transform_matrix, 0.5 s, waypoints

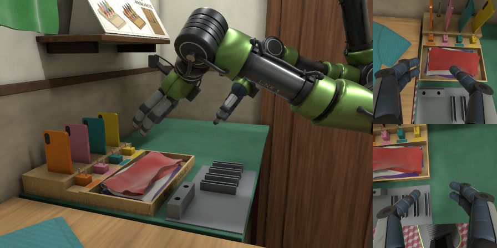R 415 -138 157, 53 -14 -84, -26 -97 0, 58, tips 0 -38 146, 12 37 147, -12 37 147. L 583 98 197, 60 -19 -77, -31 -95 -1, 59, tips 0 38 146, 12 -37 146, -12 -37 147. Base. Camera 467 710 350, 6 -97 -25, -100 -6 -1
right matrix: 0.810 -0.256 0.527 0.415 -0.216 -0.967 -0.138 -0.138 0.545 -0.002 -0.838 0.157; gripper: 0.058; thumb: 0.000 -0.038 0.146; index: 0.012 0.037 0.147; middle: -0.012 0.037 0.147
left matrix: 0.735 -0.311 0.602 0.583 -0.245 -0.950 -0.193 0.098 0.632 -0.006 -0.775 0.197; gripper: 0.059; thumb: 0.000 0.038 0.146; index: 0.012 -0.037 0.146; middle: -0.012 -0.037 0.147
base: 0.000 0.000 0.000

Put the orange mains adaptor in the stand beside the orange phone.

right matrix: 0.810 -0.257 0.528 0.416 -0.216 -0.966 -0.138 -0.138 0.546 -0.002 -0.838 0.157; gripper: 0.070; thumb: 0.000 -0.044 0.146; index: 0.012 0.043 0.147; middle: -0.012 0.043 0.147
left matrix: 0.704 -0.339 0.623 0.528 -0.248 -0.941 -0.231 0.107 0.665 0.008 -0.747 0.212; gripper: 0.070; thumb: 0.000 0.044 0.146; index: 0.012 -0.043 0.146; middle: -0.012 -0.043 0.147
